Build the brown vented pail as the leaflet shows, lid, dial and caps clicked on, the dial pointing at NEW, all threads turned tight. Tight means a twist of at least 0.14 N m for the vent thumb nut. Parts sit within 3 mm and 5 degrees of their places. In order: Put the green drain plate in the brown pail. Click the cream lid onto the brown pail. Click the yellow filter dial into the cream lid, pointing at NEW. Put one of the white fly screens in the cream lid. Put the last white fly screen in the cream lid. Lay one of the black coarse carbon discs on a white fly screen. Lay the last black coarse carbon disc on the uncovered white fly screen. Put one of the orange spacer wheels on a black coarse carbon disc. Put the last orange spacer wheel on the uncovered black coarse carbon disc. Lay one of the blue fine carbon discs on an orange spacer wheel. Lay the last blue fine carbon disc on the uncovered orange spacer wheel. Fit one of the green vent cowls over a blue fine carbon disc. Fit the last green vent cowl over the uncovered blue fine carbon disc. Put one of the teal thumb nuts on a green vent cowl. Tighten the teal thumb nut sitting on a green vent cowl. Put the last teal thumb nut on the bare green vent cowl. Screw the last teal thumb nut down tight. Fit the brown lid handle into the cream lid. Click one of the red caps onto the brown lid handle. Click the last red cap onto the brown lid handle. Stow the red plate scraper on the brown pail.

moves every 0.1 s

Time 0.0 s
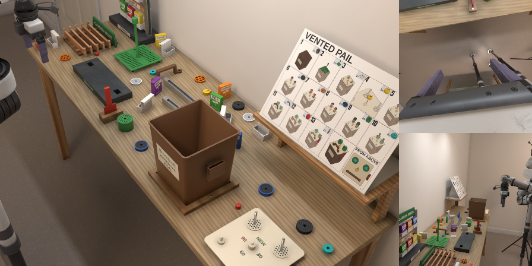C541 R365698573500600500567501425110e286665540

hold
R500497500
R500491500e500491500
R500483500e500482500
R500476500e500477500
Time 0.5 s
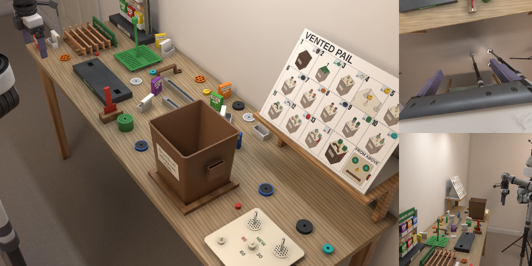C541 R365693573500600500567501425110e286661540

R500474500e501477500
R500477500e501479500
R500481500e500481500
R500484500e499482500
R500489500e499485500
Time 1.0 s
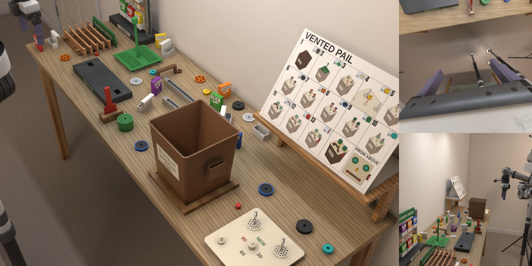C541 R365681573500600500567501425110e286649540

hold
hold
hold
hold
hold
B502499502
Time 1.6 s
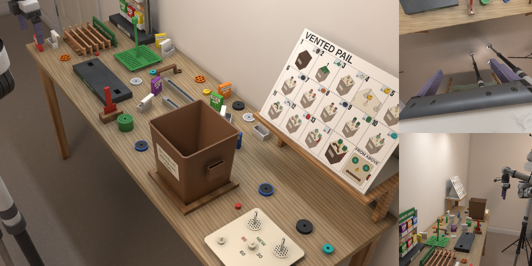C541 R365681573500600500567501425110e286648540

B511496510
B524492522
B537488534
B547485544
B554484551
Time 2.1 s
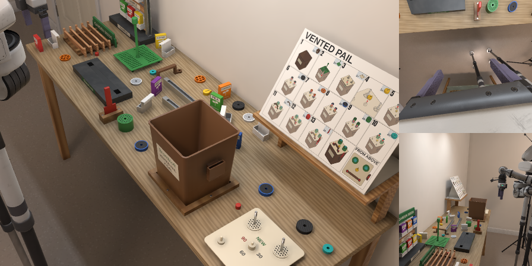C541 R368681583500600500573501432110e292648543

B559483555
B560482556
B557482554
B552484549
B543487541
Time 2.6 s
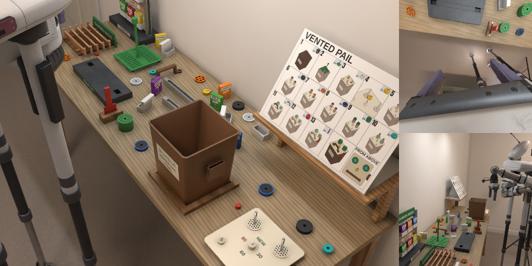C541 R371681606499600500585501448110e304648552

B533490531
B520494520
hold
hold
hold
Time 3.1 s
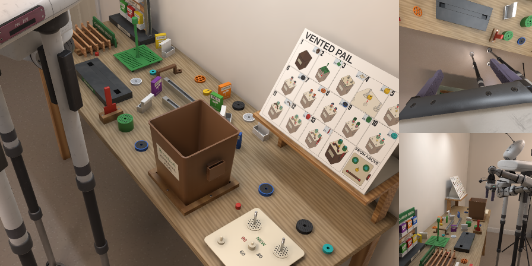C541 R369681613500600500589500454110e307648555

hold
hold
hold
hold
R505503507
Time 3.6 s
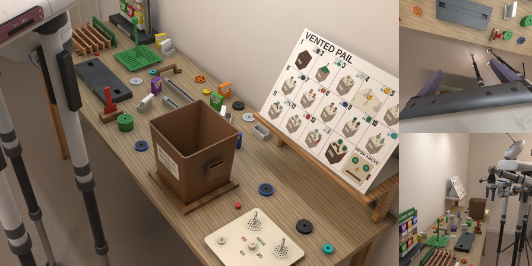C541 R369681613499600500589500454110e307648555

R512506516
R519509526500499500500
R525512535500498500500e514492539
R530515541500498500500e519493546
R532516545500498500485e523494548
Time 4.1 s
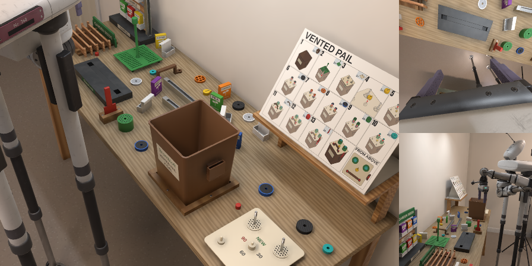C541 R380687628500600500590500456110e313645573

R533516546501497500500
R534516546501497500471
R534517546501497500500
R534517547501497500469
R534517547501497499500
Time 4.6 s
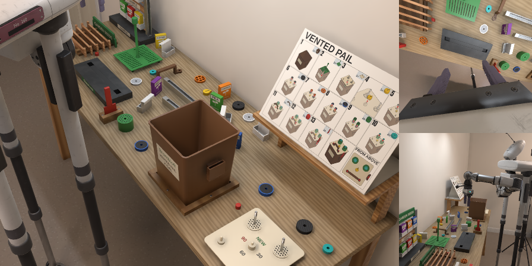C541 R397695654499600500592501460069e329646598

R534517546501497499483
R533517546500497500500
R533516547501497500488
R534517547501497500500
R533517546501498500500
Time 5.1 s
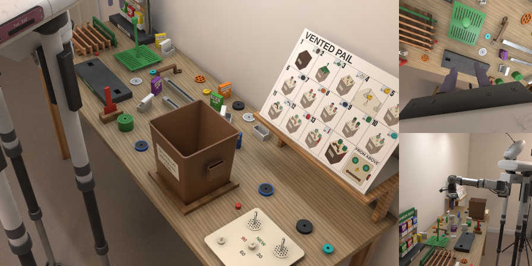C541 R415704679500600499594500466040e351652618

R531517543501498500500
R527517538
R519519527501499499500
R511521517
R505517508
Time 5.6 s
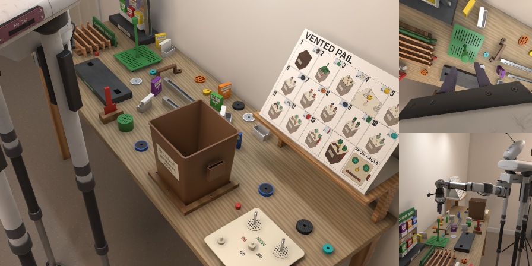C541 R427714696500600500595500468040e371659627

R502511503
R500507500
R499505500
hold
hold
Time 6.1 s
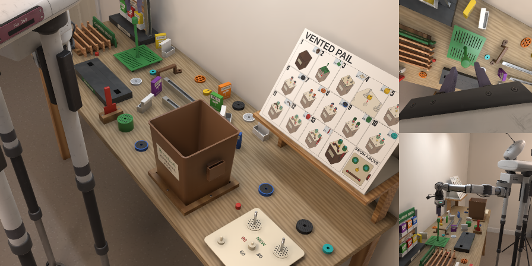C541 R427718697500600500595500468040e371661627

hold
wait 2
R500508499500499501500
R499516498500498501500
R500523498
R500525500500499500500
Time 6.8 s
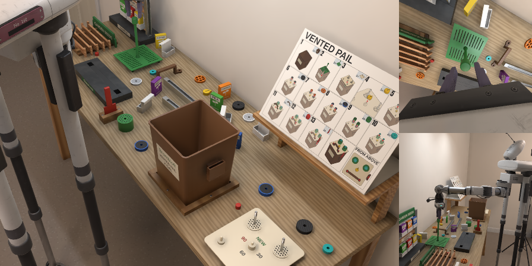C541 R427725696500600500595501470040e370664627

R500521500
R500515500
R500507500
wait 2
R500500500500500500460
hold
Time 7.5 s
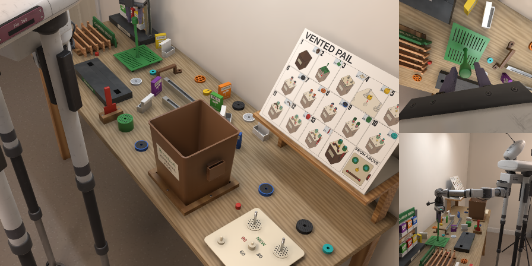C541 R427731696500600500595500470040e370667628

hold
hold
hold
hold
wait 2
R500490500
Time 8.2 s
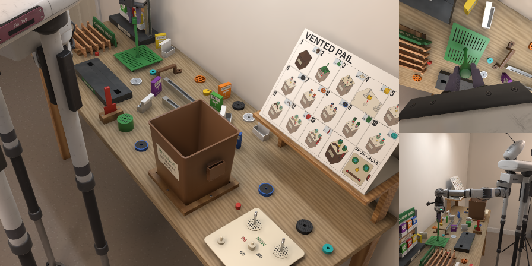C541 R427731696500600500595500470025e370667628

R500478500
R500463500
R501452498
R505451492
R510457484
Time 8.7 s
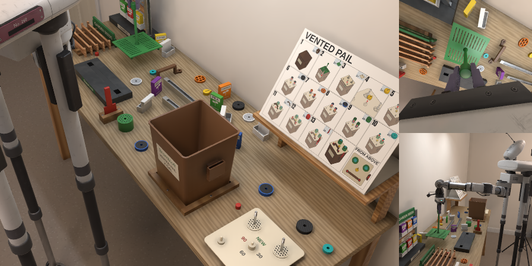C541 R428712695500600500595500470025e371658626

R519467471
R526475458
R529481451e494481493
R529484449
R530484447
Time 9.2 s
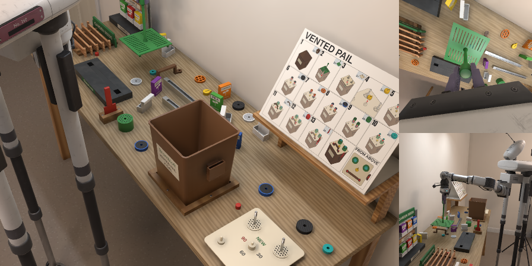C541 R442698673499600501595501470025e368647623

R529484447
R528484446499501499500
R527484446
R526484446
R526484445e515498503
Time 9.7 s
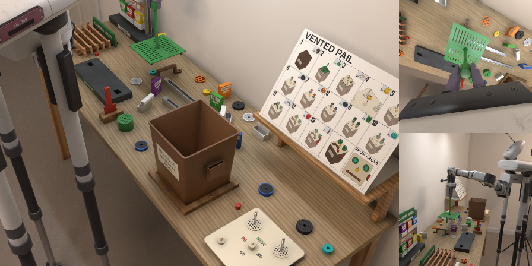C541 R457690645500600500595500469025e371640621

R525484445e517499503
R524484445
R522483444e522491500
R521483444e526498503
R521484444499501500500e529495501
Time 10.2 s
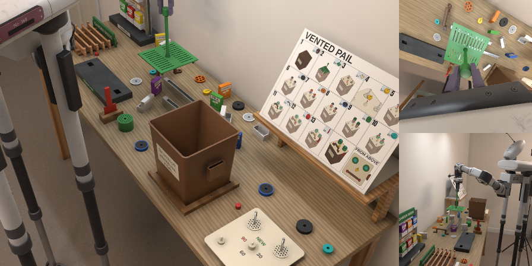C541 R470681615500600500595500469025e382638622

R520484444e531490497
R519484443e535497499
R518484443e537495496
R516484443e538492493
R516484443e542495492
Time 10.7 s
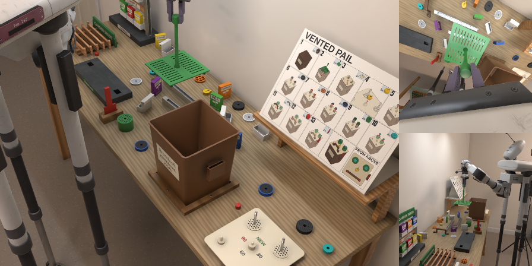C541 R481672585500600500595500469025e401633620

R515484442e542493488
R514486442e546497486
R513488441500501500500e546496482
R512490441e547497479
R511491440e546498475
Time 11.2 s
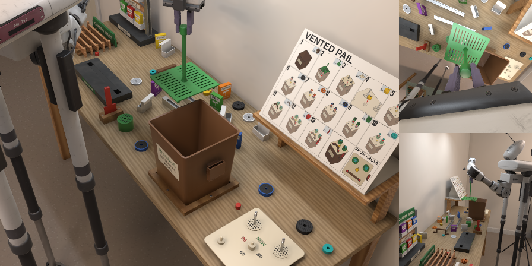C541 R489665553500600500595500468025e426631612

R511492440e544496471
R510493440e545499467
R508493440e541497464
R507495444e538501464
R505497451e534505467
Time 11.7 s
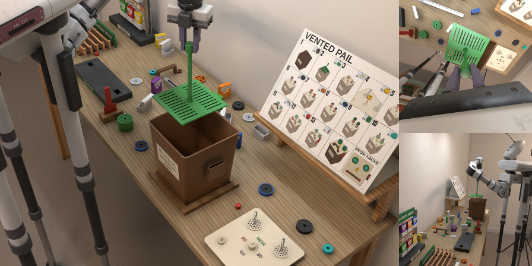C541 R495662521500600500595500468025e449630594

R503505464
R502512478
R501513491
R500510498
R500507500
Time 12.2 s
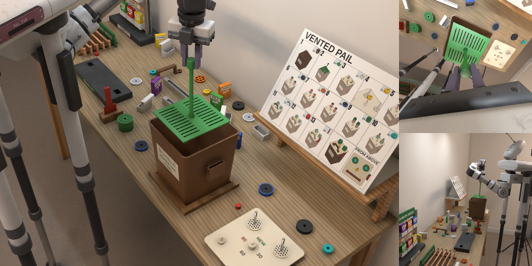C541 R496666510500600500595500468025e457632587

R500504500
hold
hold
hold
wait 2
R504505504
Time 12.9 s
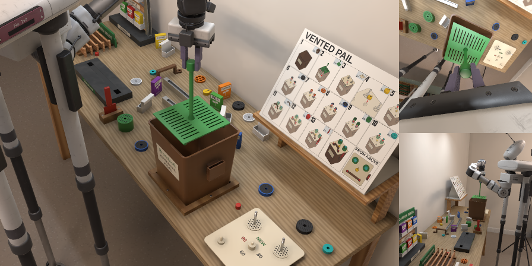C541 R496668510500600500595500468025e457633587

R507511507
R505517506
R501521502
R500528500
R500536499
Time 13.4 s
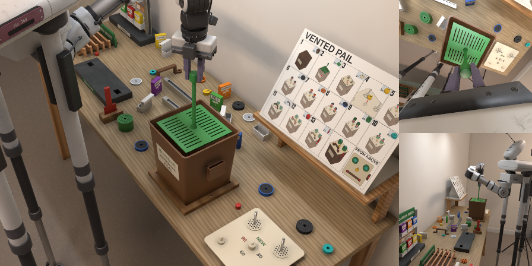C541 R498680512500600500595499468025e458637590

R500545500
R500551500
R500554500
R500554500
R500552500
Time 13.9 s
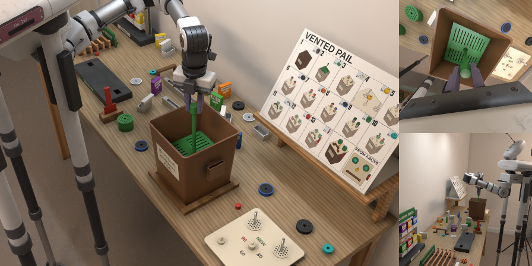C541 R498708512500600500595500468025e460649593

R499549500
R499541500
R499531500
R500523500
R500517500
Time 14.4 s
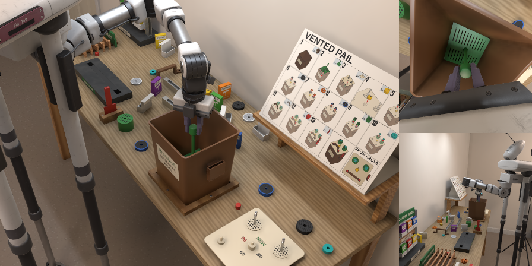C541 R498727512500600500595500468025e463659594

R500509500
R500503500
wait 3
R500501500
R500503500
R500504500
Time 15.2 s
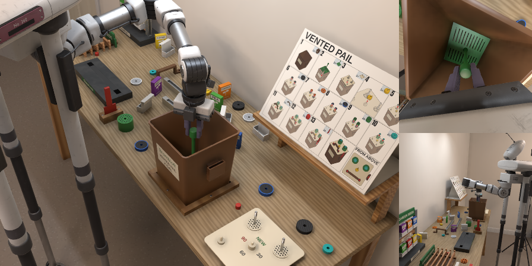C541 R498729512500600500595500468025e463660594

R500504500
hold
R500501500
hold
hold
R500500500
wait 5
R499500500499500500511
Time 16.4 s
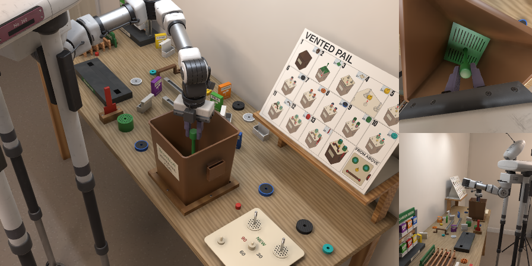C541 R498730512500600500595500468025e463661594

hold
hold
R500500499
hold
hold
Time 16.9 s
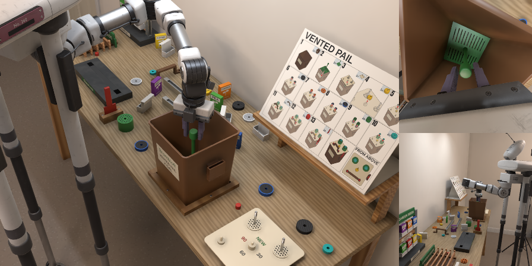C541 R498730512500600499595500468036e463661594

R500496500
R500488500
R500478500
R500469500
R500469500
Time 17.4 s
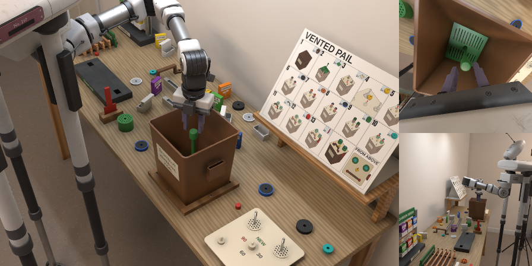C541 R498721512500600499595499468036e462657594

R500477501
R501486500
R501494500
hold
hold
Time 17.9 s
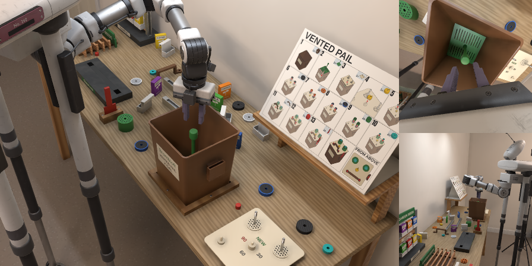C541 R498714512500600499595499468036e461654594

B499498500
B497493500
B494486500
B491478499
B488472499
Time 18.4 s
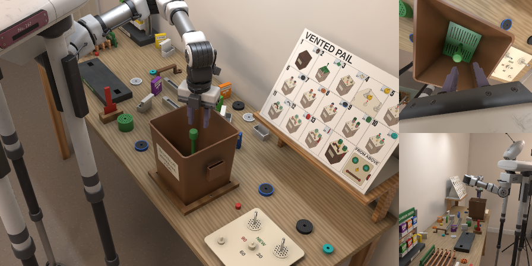C541 R502714506500600499595499468036e465654590

B486467499
B484463499
B483461499
B483461500
B484462500
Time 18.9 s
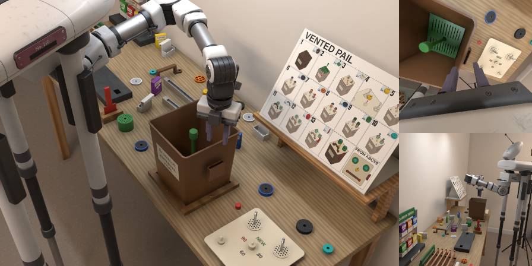C541 R516714488500600499595500467036e479654572

B485464499
B487468499
B489474499
B491480499
B494487500
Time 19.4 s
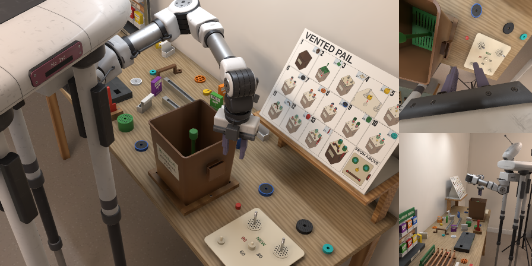C541 R527714475500600499594500467036e490654559

hold
hold
hold
hold
hold
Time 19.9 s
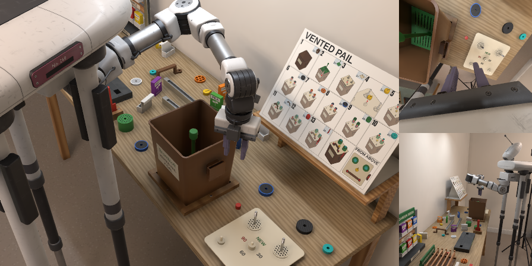C541 R527714475500600499594500467036e491654558

hold
hold
R502506495500499500500
R505513489500498500500
R508521481500496500500
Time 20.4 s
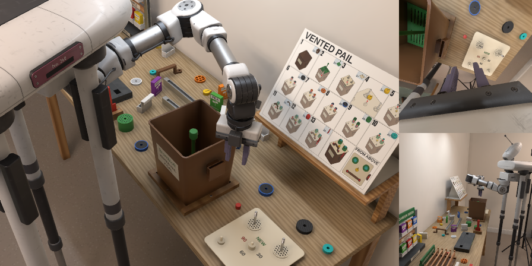C541 R528718472500600499595500469036e493655556

R510526475500494500500
R512533470500493500500
R514537467501491500500
R514538465501490500500
R514538465500490500500
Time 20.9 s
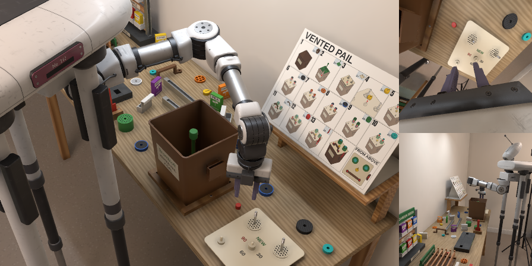C541 R536737455499600500599501484036e504663539

R513538467500491499500
R512537471500493499500
R508533479500496499500
R505527488499498500500
R503519495499499500500
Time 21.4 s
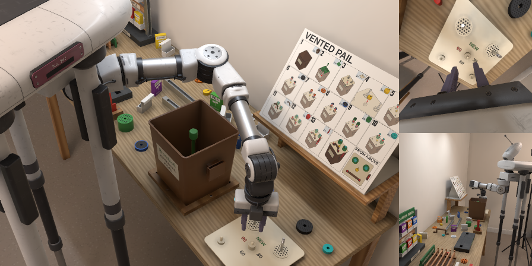C541 R540754444499600500600501494036e509674525

R501512499
R500507500
hold
R500501500
R500501500
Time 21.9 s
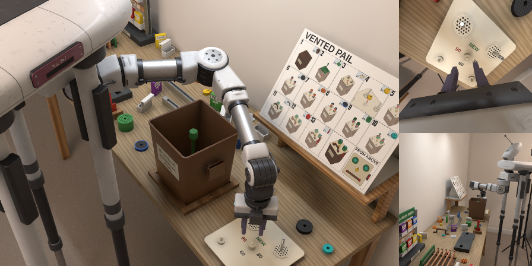C541 R541757444500600500600500494036e509676524

hold
hold
hold
R502510502500499499500
R504522503500498499500
R504532502
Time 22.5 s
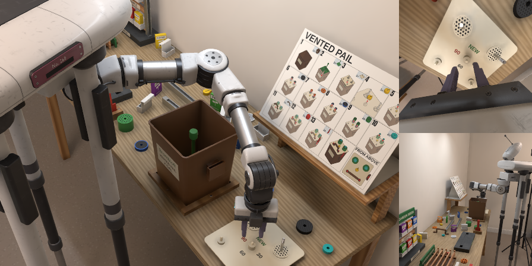C541 R541762444500600500600500495036e509678524

R503535500
R500530500
R500520500
R500509500
hold
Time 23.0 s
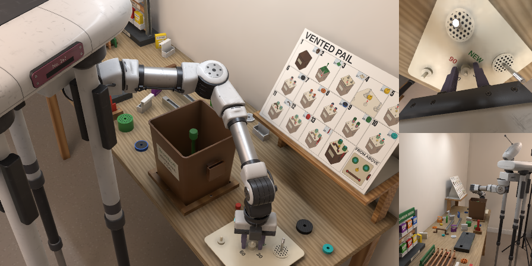C541 R542775445500600500600500495036e509686522

R500500500
hold
R500500500501500500464
hold
R500500500500500500500
hold
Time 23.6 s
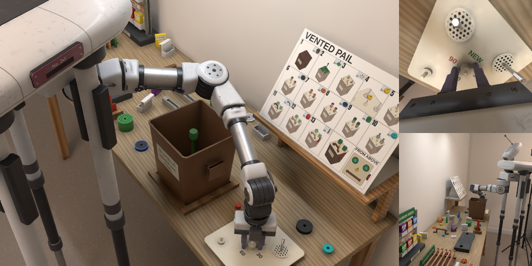C541 R542775445500600500600500495029e509685521

hold
hold
hold
hold
R500489500
R500477500
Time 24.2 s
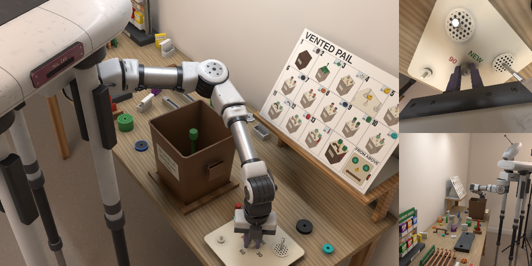C541 R542772445500600500600500495021e509685522

R501460500
R499448501
R498440506
R496439512
R493440520
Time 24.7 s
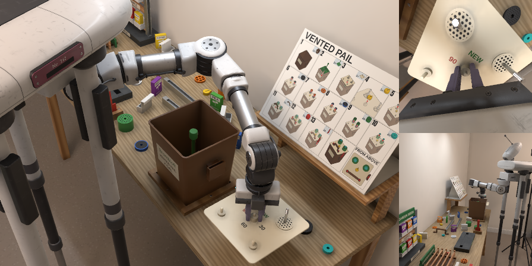C541 R541743448501600500600499495021e508670528

R490442526
R488444530
R487445531500500501500
R486448535
R485453539
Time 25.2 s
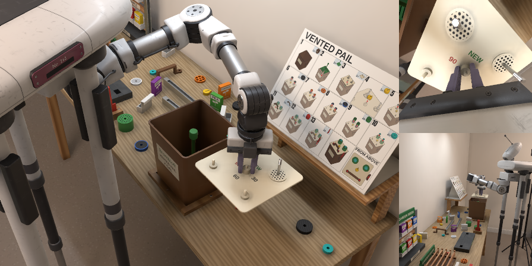C541 R533714465500600500600500495021e499653545

R482464547
R480474553e465493546
R480482553e463498545
R481489547499500501500
R486499534
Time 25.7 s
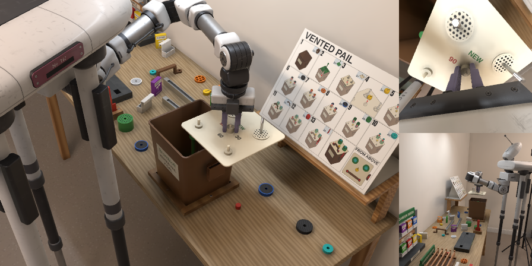C541 R522703491500600499600500495021e480649567

R492508522
R497512510
R499510503
R500506500
R500503500
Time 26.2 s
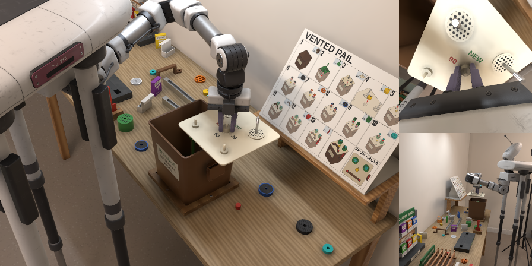C541 R521708494500600499600500495021e476652572

R500501500
R500500500
R500500500
hold
hold
hold
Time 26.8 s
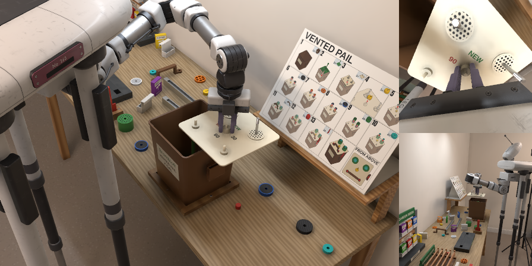C541 R521709494499600499600500495021e476652572

R493499505
R486500510
R479501514
R475501516
R473501518501500500500
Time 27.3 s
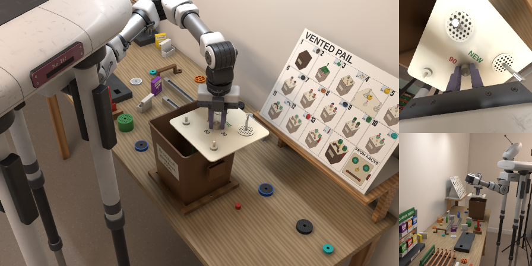C541 R513709500500600499600500495021e468652578

R473501518
R474502518
R474502517500500500500
R477503515
R482506512
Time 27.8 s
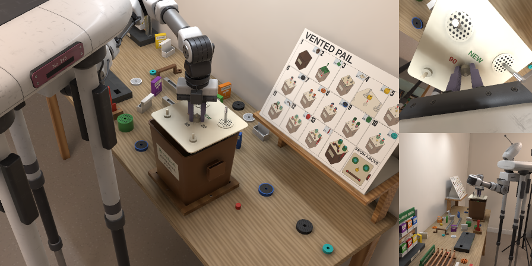C541 R499711509500600500600500495021e453654586

R490509507
R495510503
R499507501
R500502500
hold
